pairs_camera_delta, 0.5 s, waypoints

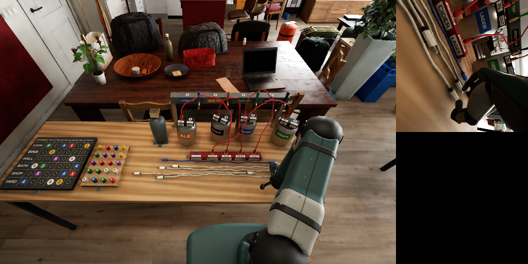R 447 250 1004, 46 56 69, 4 -79 62, 14, tips 17 26 106, 17 67 107, 6 43 75. Base. Camera 949, 0 -65 -76

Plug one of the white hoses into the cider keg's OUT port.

position x=-1 y=+7 z=+18 rotation rx=+0.0 ry=-0.4 rz=-0.4 grip=-3 thumb thumb_x=+0 thumb_y=+1 thumb_z=+0 index index_x=+0 index_y=+0 index_z=+1 middle middle_x=+0 middle_y=+0 middle_z=-1
